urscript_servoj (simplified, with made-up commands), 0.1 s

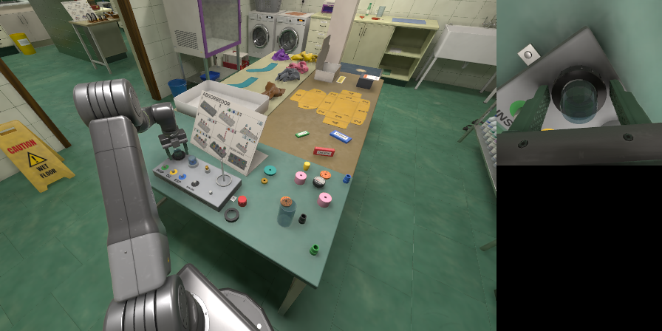R joints 33 61 54 0 65 -11, 577 -416 62, 0 0 -100, -38 -92 0, 67. Torso joints 472. Base. Head -52 45. Camera -118 -66 696, 43 -56 -71, -79 -62 0
servoj([0.5796, 1.0668, 0.9398, 0.0006, 1.1302, -0.1894])
rq_move(99)
set_torso([0.472])
set_base([0.000, 0.000, 0.0000])
set_head([-0.9082, 0.7866])

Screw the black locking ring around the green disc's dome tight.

servoj([0.5801, 1.0686, 0.9359, 0.0022, 1.1344, -0.6791])
